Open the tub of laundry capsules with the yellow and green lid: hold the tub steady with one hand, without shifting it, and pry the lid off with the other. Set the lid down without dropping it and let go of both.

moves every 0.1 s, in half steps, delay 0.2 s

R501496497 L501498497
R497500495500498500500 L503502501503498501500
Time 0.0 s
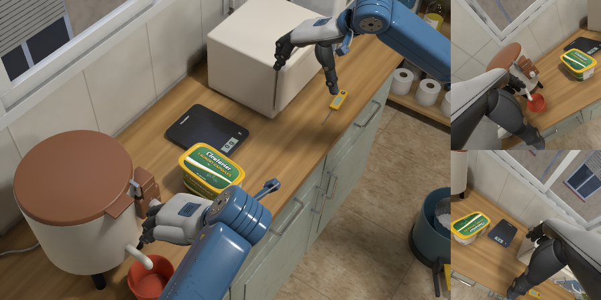C550 R552742514500600500419500559136t521485675i530648677m506649678r482650673l460647646e668744491 L484749395500600500580500440136t522516675i530351677m506351678r482350673l460353646e459713276

R490504490500492500500 L506506506507494501500
R476512486500484500500 L512518514513488499500
R461516480500476500500 L516528525521482500500
R452522476500470500500 L521538534524476502500t500497501i500501500m500501500r500501500l500501500
R449524474501468502500 L523542537526474501500t500493502i500503501m500502500l500501501
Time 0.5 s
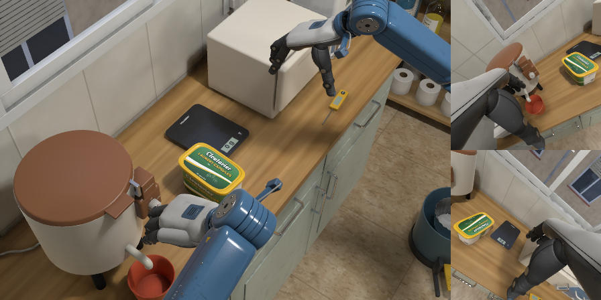C550 R547744511500600500414500550136t521484675i530648677m506649678r482650673l460647646e665745490 L486753399500600509585505448136t522516675i530351677m506351678r482350673l460353646e459718278

R449524474501468502500t500501500i500499500m500499500r500499500l500499500 L525542541528474500500t500497501i500502501r500501500
R450524473501468502500t500501500i500499500r500499500l500499500 L524540539529474502500t500501500m500502500r500502500l500501501
R450522473501466502500t500503501i500498501m500498500 L526542538529474502500t500503499i500499500m500501500r500501500l500501500e514552549
R449524474499466503500t500500501i500501500m500499500 L528544537529474502500i500499500r500501500
R449524474498468501500 L527544540528474500500i500499500
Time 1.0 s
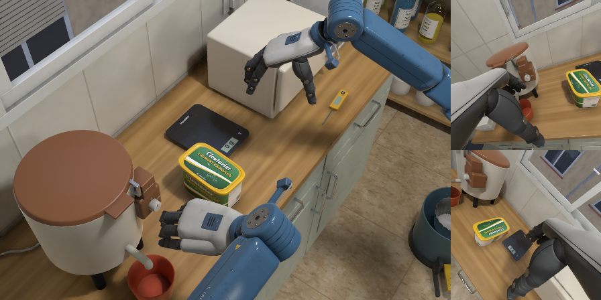C550 R533751506501600501402501522136t521486676i530647677m506648678r482649673l460646646e654750490 L492764411494594533595516472136t522513676i530355678m506353678r482353673l460355647e462731289

R449524474500468500500t500501500i500498500m500498500r500498500l500499501 L525542541528474500500t500499500i500501500m500501500r500501500l499497499
R449524474501468502500t500499500i500499500m500499500r500499500l500500501 L525544541529472502500t500499500l499496498
R449524474499468503500t500499500 L527544540529472502500t500499500i500501500m500502500r500501500l499498499e534562561
R449524474499468503500i500501500m500501500 L528544542529474502500i500500501m500501500l500499500e538558559
R449524474501468502500t500503501i500499501m500498500r500498500l500499501 L526544543529474502500t500499500i500501500m500502500r500502500l500501501e542560559
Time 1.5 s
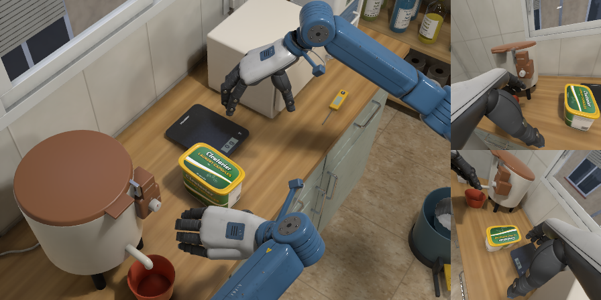C550 R521758500501600500400501495136t521486676i530646677m506646678r482647673l460646646e644753488 L497774422484584551598520498136t522512676i530355678m506354678r482353673l460356647e467745301

R449524474501468502500t500501501i500499501m500499500r500499500l500501499 L527544540528474500500t499500500i500501500m500499500r500501500l500501500e549564559
R449526474501468502500t500501501i500498501m500499500r500499500l500501500 L527544540526472501500t500499501i500497499m500501500e552562560
R452520476499470503500i500499500m500501500r500501500 L524540539526474501500t500500501m500499500e552556556
R458518478501474502500i500501500 L524536535524478502500m500501500l501502501e552556544
R463518479501476502500t500499500i500502499 L520532532522482502500i500494498l500497499e568582528
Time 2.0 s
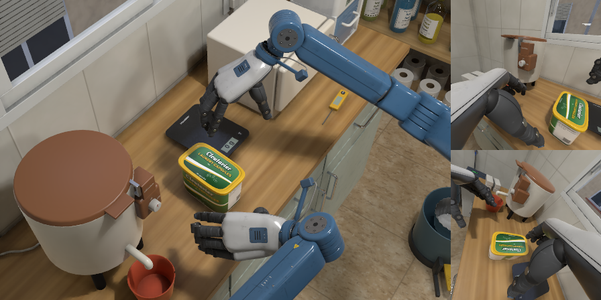C550 R506766493500600500407500462136t521488676i530644678m506646678r482646673l460645647e626754485 L504785436467568566594517529133t521512676i529360680m506355678r482355673l460357647e481763320

R460518477500474500500i500504499 L522534536523480501500t500499500l500499500e589602524
R454522475500470500500t500501500i500503499m500499500r500499500 L526542538526476501500t500495501i500497499m500501500r500501500e601600528
R450522476501468502500t500501500 L528544542529474502500t500499500i500496499l500499500e608590533
R451522477501470502500 L526542543529474502500t500501500l500501501e614584532
R458520478500474500500 L523538537526478501500i501497499e610570528
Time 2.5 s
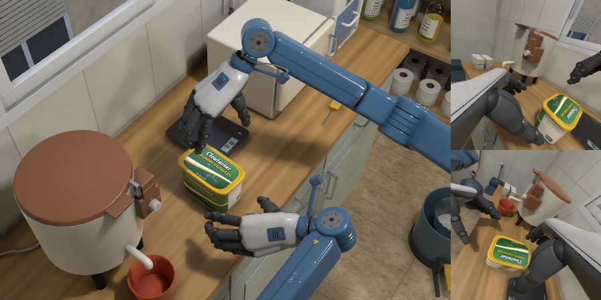C550 R494772488500600500420500439135t521488676i530643679m506646678r482646673l460645647e611753481 L509795447453553570586509551129t522508677i529359679m506356678r482356673l460356647e504786328

R464514481500478500500 L521528529523482503500i500498499e595552522
R475508484501484502500 L515518519515486503500i500500499e565532518
R485504490503492501500 L509512511510492501500t500496501i500500501m500502500
R494500494503496501500 L502504503t500501500m500501500l500497499
Lt500501499i500501500m500499500l499500500
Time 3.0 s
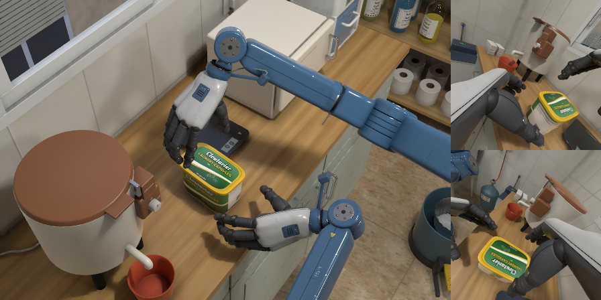C550 R486777485500600500433500426135t521488676i530643679m506645678r482646673l460645647e600750476 L513802454442541570577501564132t522510677i530356678m506357678r482356673l460357648e524798333

R500498496 Lt500501499m500499500l500501501
L501498497i500499499
Li500496498
hold
hold
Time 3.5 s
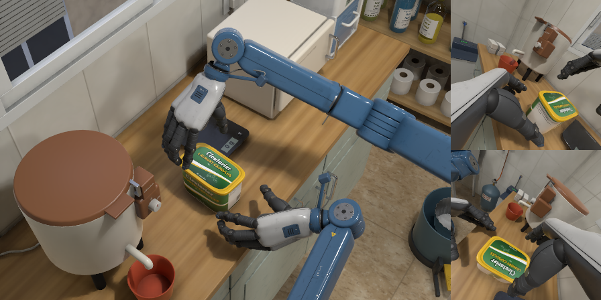C550 R485777484500600500433500425135t521488676i530643679m506645678r482646673l460645647e600750476 L513802455442541570577500564129t522510676i529363680m506357678r482356673l460357648e525798333

R502494495 L500496496
hold
hold
hold
R501502497 L496498505500498500500
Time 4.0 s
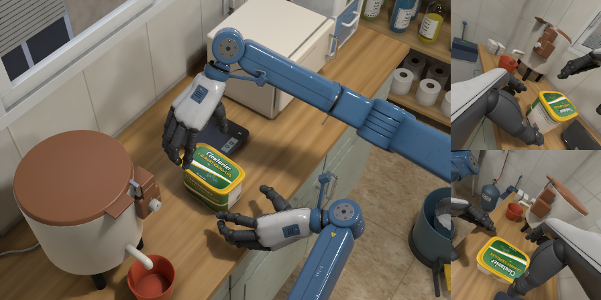C550 R485777484500600500433500426135t521488676i530643679m506645678r482646673l460645647e600750476 L513802454442541570577500564128t522510676i529363680m506357678r482356673l460357648e524798333

R501508497 L487500514
R501518497 L475504530e483472528
R501524497 L466508542t500497500i501491497m500502500r500502500l500498499e477460536
R500528496 L460510548502498499500i501495498m500503500r500504500l500501500e488466536
R500528496i500502499r500499500l500499501 L461512545t500496500i500497498m500505500r500505500l500502501e500476532
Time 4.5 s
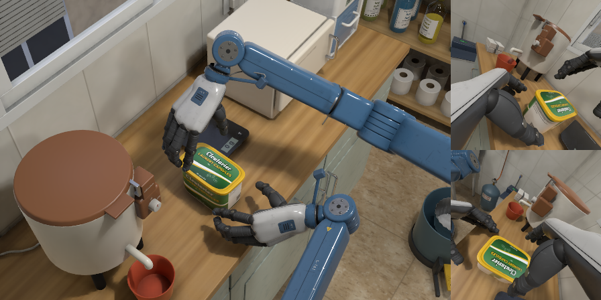C550 R485780484500600500433500426135t521488676i530643679m506645678r482646673l460645647e600752476 L508803461441540569576501565127t522509676i529363680m506357678r482356673l460356648e522793338

R502528495 L466508537t500497500i500501498m500504500r500504500l500505503e492472530
R503528496t500502501i500504499m500498500r500499500l500501499 L471504530t500491501i500494498m500502500e483466528
R503528496t500503501m500499500r500498500l500499500 L481502520t499498500i500491497m500501500l500497498e488474520
R501528497t500508502i500504499m500499500r500497500l500498501 L488500511t499499500i500495499m500504500r500503500l500497498
R500522496t500501500i500502499m500498500r500499500l500502499 Lt500497500i500503500m500507500r500507500l500499500
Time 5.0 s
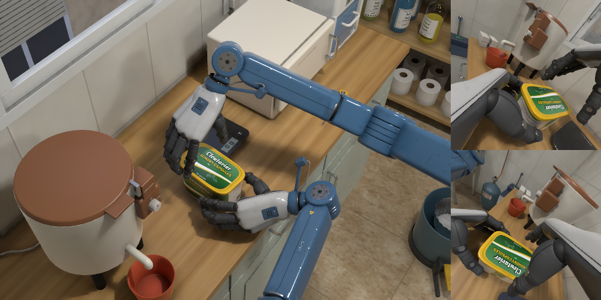C550 R485789484500600500433500426134t521489677i530644678m506644678r482645673l460644647e602755475 L499806471440540569575500566119t522500677i530358678m506362678r483362673l461362650e520787345

R500518496t500500499i500498500r500499500l500501500 Lt500493500i500509500m500509500r500510500l499502501
R501510497t500498499i500498500m500498500 Lt500490500i500510500m500510500r500510500l499504502
R501506497 Lt500490500i500509500m500510500r500510500l500507503
Rl500497501 Lt500502500i500509500m500510500r500510500l501507503
Lt500504500i500510500m499500500r500505500l501508503
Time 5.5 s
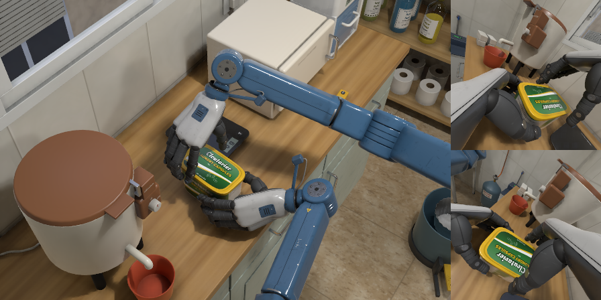C550 R485794484500600500433500426126t521491677i529636680m506642678r482643673l460644647e602757474 L499806472441541569576500565099t521493677i529369678m506376678r483376672l460366653e520786345

Rt500502500i501510497m500498500r500498500l500498501 Li500510500m500499500r500504500l500509502
Rt500505500i501511497m500495500r500494500l500496502 Lt500492500i500501500m500502500r499500500
Rt500508500m500492500r500491500l500497502 Lt501475500i500508500m500508499
Rt500510500m500490500r500490500l500497502 Lt502461497i500516500m500511499r500499500
Rt500510500m500489500r500495500l500496502 Lt502460496i500520499m500512498
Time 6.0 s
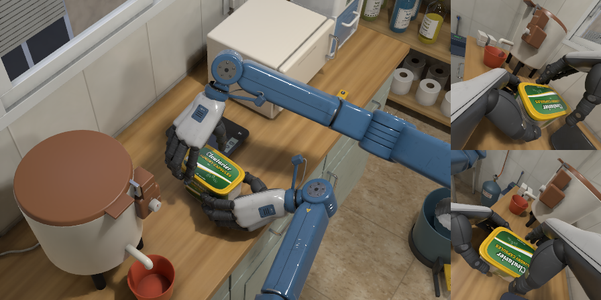C550 R485794484500600500433500426123t522495677i530642679m506638678r482638673l460639650e602757474 L499806472441541569576500565095t521494677i529376678m506378678r482382673l461378656e520786345

Rt500507501i500497501m500499500r500501500 Lt502460495i500524498m500515498l500501500
Rt500520501i499489502m500496500 L498498497r500502500l500503500
Rt501536499i499482503m500491499
Rt502539498i499483503m500488500
R500498496t502538496i500485501m500483499 Lt502460495m501516498r500505500
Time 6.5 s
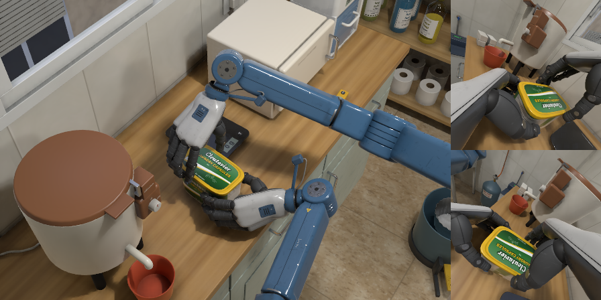C550 R485794484500600501433501426107t521506677i529635680m505634678r482634673l460635652e602757474 L499806471440541569576500565092t521490677i530376678m505378678r482382673l461381656e520786345

Ri500484501r500498500l501499501
Rt502537497
hold
Rm501483499
R501496493501500502500 L502500499
R501494493502500503500 L502502499
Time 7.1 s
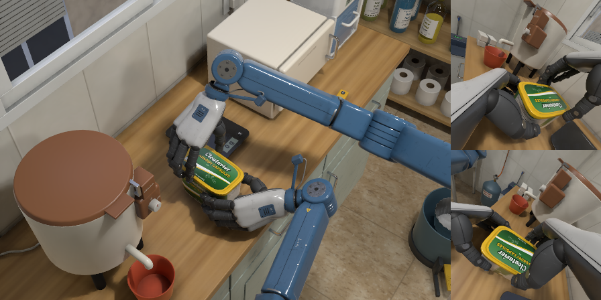C550 R485794485500600501433501425106t521507677i530634680m505634678r483632673l461633653e602757474 L499806471440541569575500566092t522490677i530376678m506378678r482383673l461381656e520786345

R502490492503500505500
R502486492504500507500
R502480492508500509500
R504474491509500511500
R505474493509500511500
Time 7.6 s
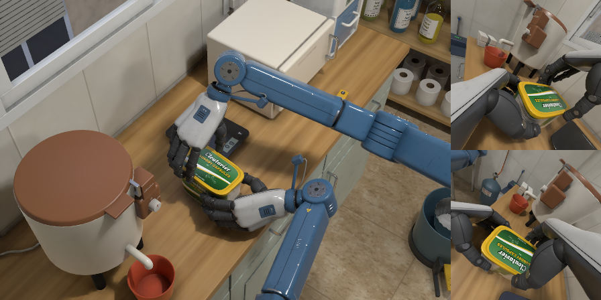C550 R485793484497600503433501426106t521507677i530634680m506634678r483632673l461633653e604759474 L499806471440541569575500566092t522490677i530376678m506378678r482383673l461381656e520786345

R504474495509500511500 Lr500505500
R504468495507500508500
R503464494503500505500
R500464496498500501500
R499470498
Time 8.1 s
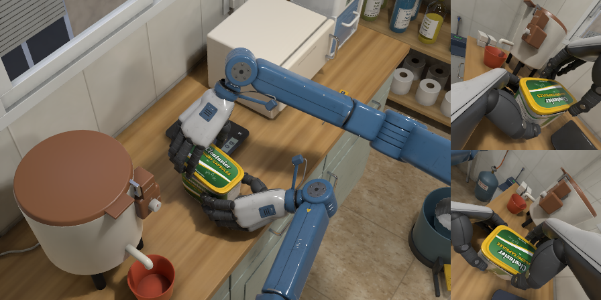C550 R486786484488599512433501426106t521508677i530635680m506634678r483632673l461633653e610760477 L499806471440541569575500566092t522490677i530376678m506378678r482383673l461381656e520786345

R499482498498500497500
hold
R501498497
hold
R503496498
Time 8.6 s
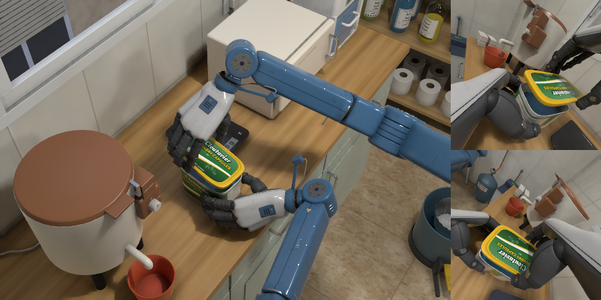C550 R486781484489599510433500426106t522508677i530635680m506634678r483632673l461633653e608757477 L499806471440541569575500566092t522490677i530376678m506378678r482383673l461381656e520786346

R511496503
R525496507500502500500
R546496517499506498500
R566496527496510497500 Lt500460495r501505499
R577498535495512496500
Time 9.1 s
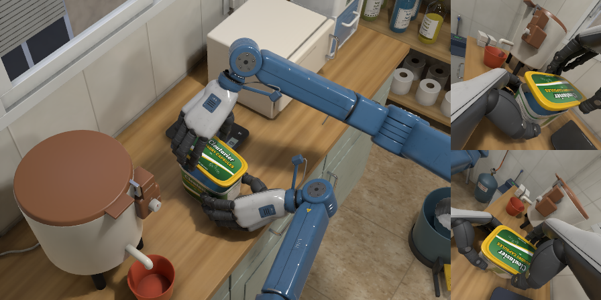C550 R489781485489599510432500426106t522508677i530635680m506634678r482632673l461633653e611758478 L499806471440541569576500566092t522490677i530376678m506379678r482383673l461381656e520786346

R580506536495510496500
R579516534495510496500
R575526531495512496500
R572536531494512494500
R567544529496510493500t503537497i499484502
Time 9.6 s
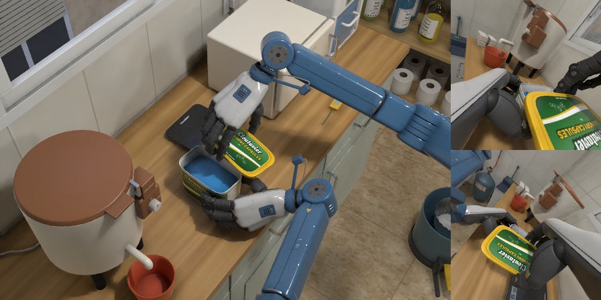C550 R509783494492599508425499433106t522508677i530635680m506634678r482632673l461633653e629761482 L499806471440541569576500566092t522491677i530376678m506379678r483383672l461381656e520786345

R561552528
R557560523499502498500
R546570517
R535576513e532518491
R517576506
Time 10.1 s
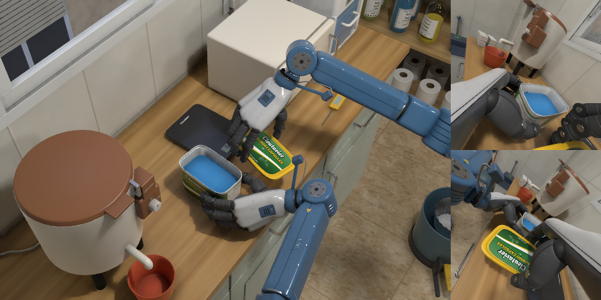C550 R526797502495600506421500438106t523508677i529635680m506634678r483632673l461633653e646765482 L499806471440541569576500566092t522491677i530376678m506379678r483383672l461381656e520786345

R508570502t500536497
R502558499
R501546497
R500530496
R500518496
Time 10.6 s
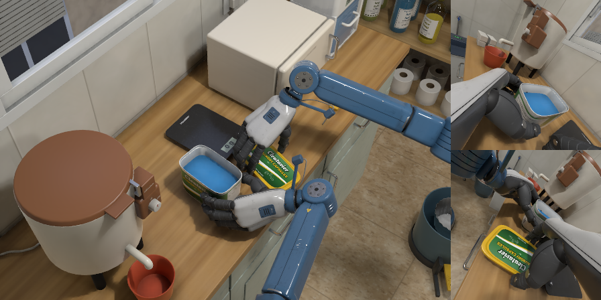C550 R529816504495600506421500438106t523508677i529635680m506634678r482632673l461633653e652771479 L499806471440541569576500566092t522491677i530376678m506379678r483383672l461381656e520786345

R501508497
R501506497
hold
Rt499536497
hold
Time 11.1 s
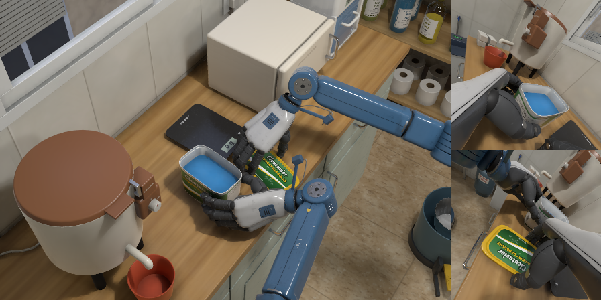C550 R529820504495600506422500438106t523508677i529635680m506634678r482632673l461633653e652772478 L499806471440541569576500566092t522491677i530376678m506379678r483383672l461381656e520786345

hold
Rt499528499i500488502m501487500 Lt499470497i499518499m500512498r500504500
Rt500509500i500496501m500495500l500501500 Lt499490500i500506500m500504500r500501500
Rt500499500i500501500m499500500 Lt500501500i500499500m500499500r500499500
Rm500501500r500501500 Ll500499500
Ri500501500r500502500l500501500 Li500499500m500499500r500499500l500498500
Rt501500500m500501500l500501499 Lt499500500r500499500l500498500
Rt500498500i500502500m500503500r500504500l500502499 Lt500502500i500498500m500497500r500497500l500497500
Rt500491500i500507499m500506500r500508500l499508497 Lt499506500i500494500m500492500r500491500l500493499
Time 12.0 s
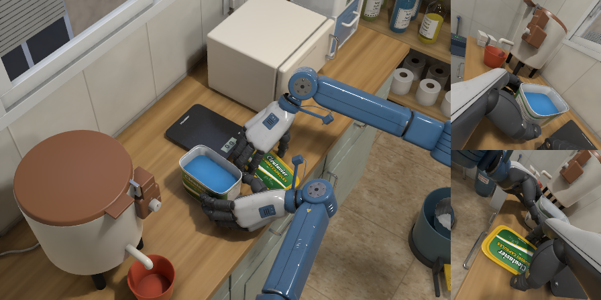C550 R529820504495600506422500438110t522505677i529637680m505636678r482633673l461634652e652772478 L499806472440541569576500565096t523493677i530374678m506376678r483382672l461380656e520786345

Rt499485499i500510497m500504500l499509496 Lt499509500i499490500m500489500r500485500l500488497
Rt499486499i500510497m500501500r500503500l499506497 Lt499509500i499491500m499490500r500485500l500487495
Rt499496500i501509497 Li500496500
Rt500502500i501505498
Ri501500500 Ll500499500
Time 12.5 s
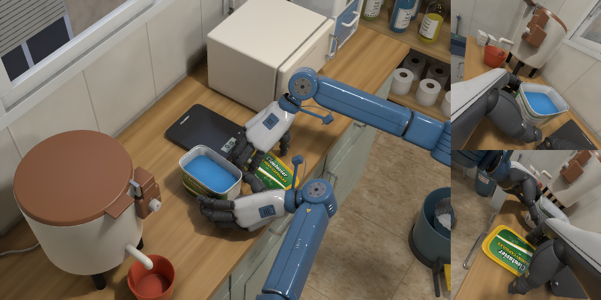C550 R529820504495600506422500438133t521489676i529647678m505640678r482641673l461640649e652772478 L499807472440541569576500565119t521503677i530363678m506364678r483364673l461364651e520787345

Ri500498501l500505498 Ll500501501
Ri500498500l500502499 Ll500500501
Ri500495500l500501499
R501496497t500501500i500495500 L502498495t500502500i500498500m500498500r499497500l500497499
R501484497t499500500i500497500l500497502 L508496486t500504500i500496500m500496500r499496500l500496498
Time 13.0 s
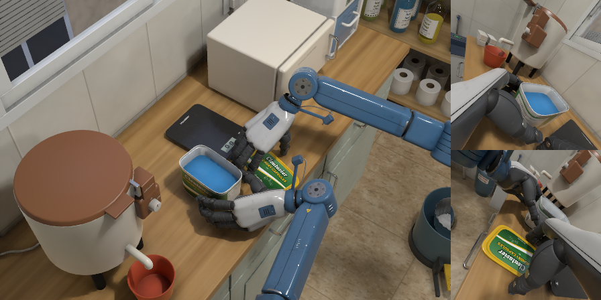C550 R529820504495600506422500438129t521493676i530646678m505640678r482641673l460644648e652772478 L499807472440541569576500565120t521504677i530363678m505363678r483363673l461363651e520787345

R501464497t499500500l501495503 L519492476t500503500
R501432497t500499500l500497502 L535486460l500498499e496510484
R503406496l500501500 L549482445e494514478
R503390496 L555476435e495516475
R501384497 L557470434e508524473
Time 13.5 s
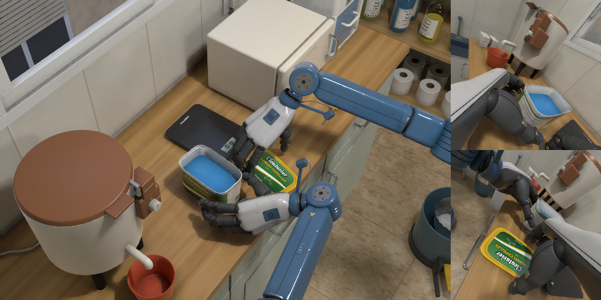C550 R529813504495600506422500438127t521493676i530640678m505640678r482641673l461639650e652770480 L503805467441541569576500565128t521508677i530359678m505359678r482359673l461359649e520788342

R501386497t500501500 L555462439e542550465
R501392497 L551458444501500502500e572570460
R501408497 L542460451e574564465
R499426498 L531464462502498503500e561544477
R499450498 L519474473e543526487
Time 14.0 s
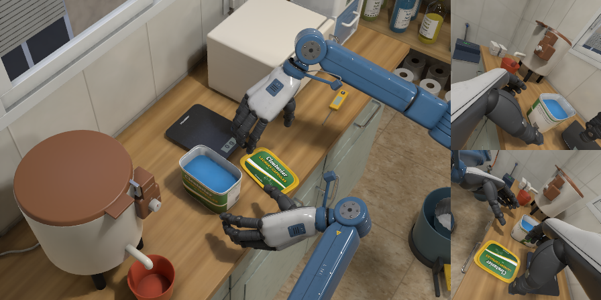C550 R530782504495600506422500438126t521493677i530640678m505640678r482641673l460641649e648759486 L518796450442542570577500564128t521508677i530359678m505359678r482359673l461358649e529802331

R501468497 L512484484e527514494
R500484496 L507492492e513506499
L503496496
hold
R501498497
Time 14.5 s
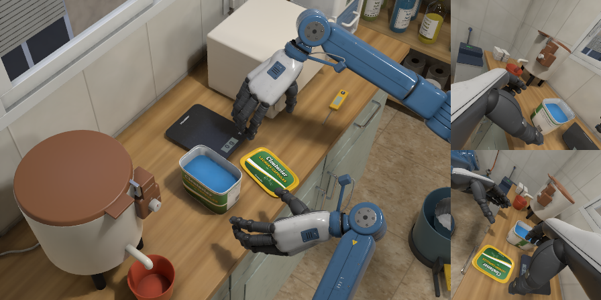C550 R529773504495600506422500438126t521493676i530640678m505640678r482641673l460641649e646756487 L522792445441541569576500565128t521508677i530359678m505359678r482359673l461358649e535806329

hold
hold
hold
hold
hold
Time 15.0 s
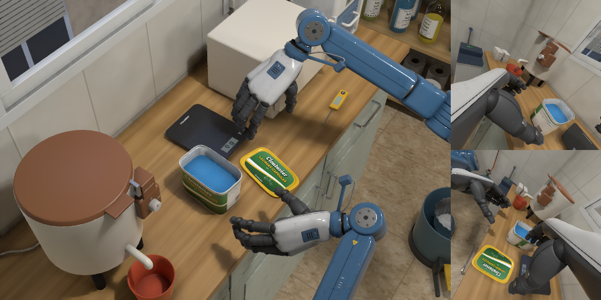C550 R529773504495600506422500438126t521493676i530640678m505640678r482641673l460641649e646756487 L522792445440541569576500565128t521508677i530359678m505359678r482359673l461358649e535806329

hold
hold
hold
hold
hold
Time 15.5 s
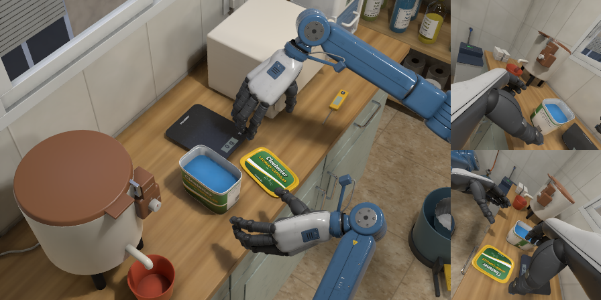C550 R529773504495600506422500438126t521493676i530640678m505640678r482641673l460641649e646756487 L522792445440541569576500565128t521508677i530359678m505359678r482359673l461358649e535806329

done
